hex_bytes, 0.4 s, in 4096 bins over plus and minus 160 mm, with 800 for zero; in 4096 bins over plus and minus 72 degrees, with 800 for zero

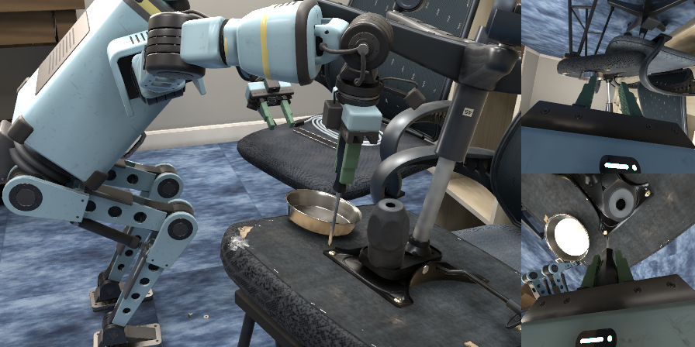R 139 403 828, -7 100 4, 13 4 -99, 26. L 57 521 1331, 29 50 -82, 94 0 34, 40. Camera 1227, 1 44 90, 100 -1 0

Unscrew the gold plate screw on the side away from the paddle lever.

86D7CA81F7F57DF86FFFF800800800800800800A21
